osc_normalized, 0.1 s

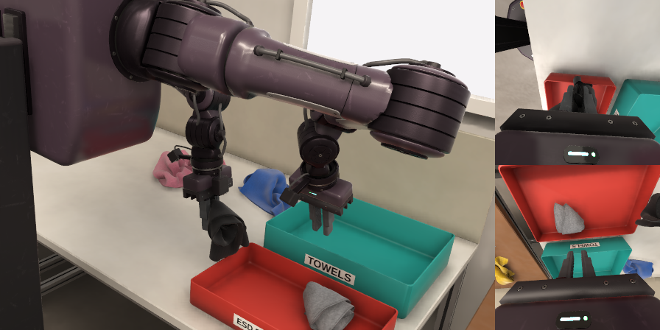R 404 -300 1042, 34 0 -94, 0 100 1, 14. L 360 -54 967, 0 -14 -99, 100 0 0, 15. Base. Camera -447 -707 1551, 75 53 -39, 60 -80 8

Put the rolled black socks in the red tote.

[0.000, 0.000, 0.000, 0.000, 0.000, 0.000, 0.75, 0.000, 0.000, 0.000, 0.000, 0.000, 0.000, 0.82, -0.019, -0.126, 0.000]
